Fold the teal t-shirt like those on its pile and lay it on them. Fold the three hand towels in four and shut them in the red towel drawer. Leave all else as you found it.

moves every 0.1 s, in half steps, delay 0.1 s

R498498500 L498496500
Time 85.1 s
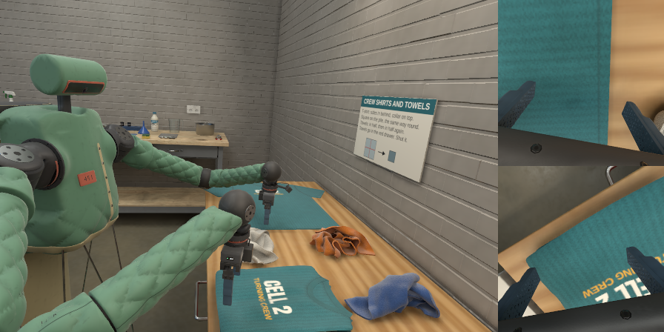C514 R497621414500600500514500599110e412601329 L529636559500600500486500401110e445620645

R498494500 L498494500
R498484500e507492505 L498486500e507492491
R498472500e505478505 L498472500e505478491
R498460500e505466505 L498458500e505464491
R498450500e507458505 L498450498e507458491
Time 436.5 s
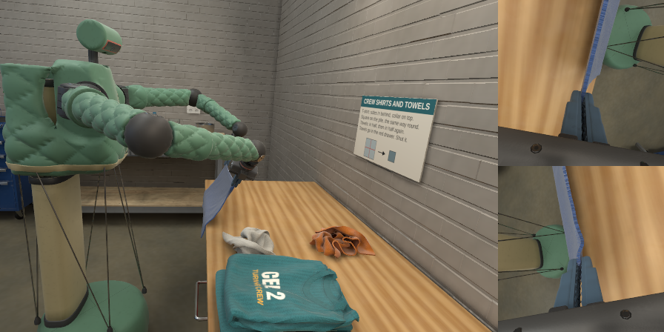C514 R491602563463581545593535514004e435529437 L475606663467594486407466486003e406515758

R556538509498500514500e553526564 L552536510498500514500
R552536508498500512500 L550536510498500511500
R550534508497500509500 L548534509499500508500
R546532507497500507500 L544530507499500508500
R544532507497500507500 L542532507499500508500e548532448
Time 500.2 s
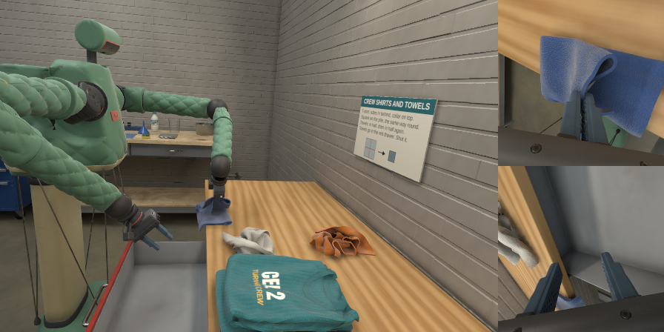C514 R434636491563573527427567489050e354507398 L471622572492584554513554417004e456526658

L501516484508500501500
L503536467512500502500e499532419
L502544459515502504500
L504538463514502502500
L503532467512500500500
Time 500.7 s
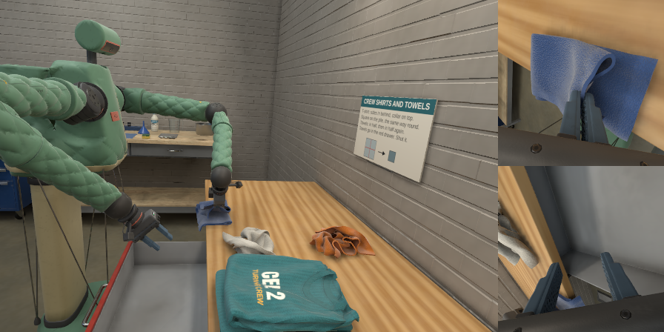C514 R434636490562573527426567489050e354507398 L472629566490579560511561422004e456530648

L501528469510500500500
L503524471508500501500
L502520473506500501500
L500512486
hold
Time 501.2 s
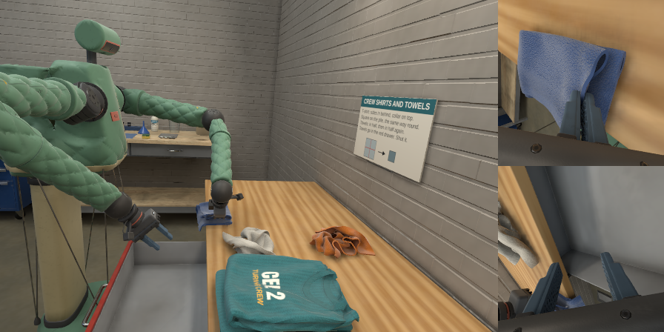C514 R434636491563573527427567489050e354507398 L473636558489574566511567426004e454538633

hold
L498496502
hold
hold
hold
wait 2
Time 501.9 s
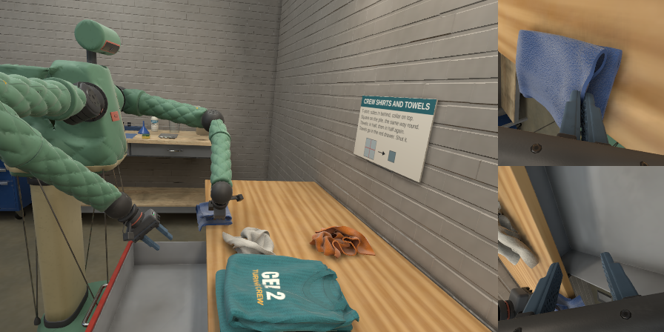C514 R434636491563573527426567489050e354507398 L474637557489574566511567426004e454538632

L493484509
L488470514e502482500
L486464514e502476502
L483466511e501486504
L482472511502500500500e501494504
L482472511
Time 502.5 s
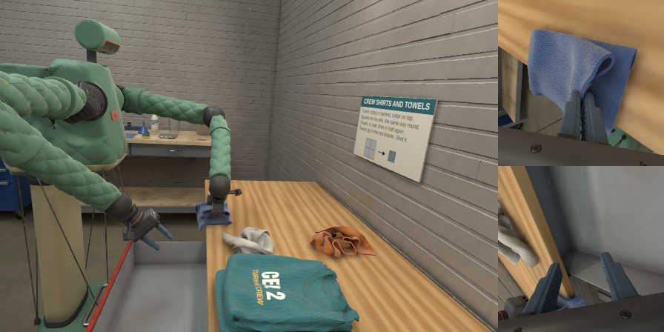C514 R434636491563573527427567489050e354507398 L471631560490575566511567426004e455533636

L479474509
L477478506
L483486505
hold
hold
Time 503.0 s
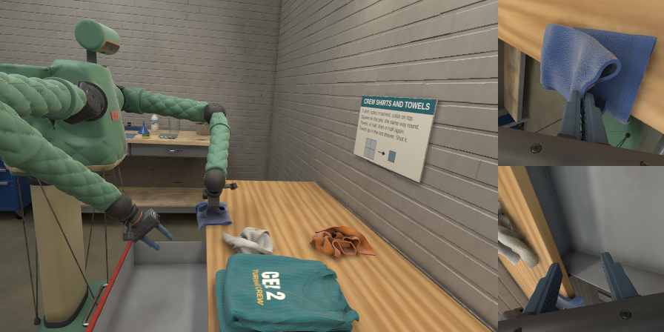C514 R434636491563573527427567489050e354507398 L467626561490574566511567427004e456530639

hold
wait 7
L491502493
L486508486
L487512484
L492512485
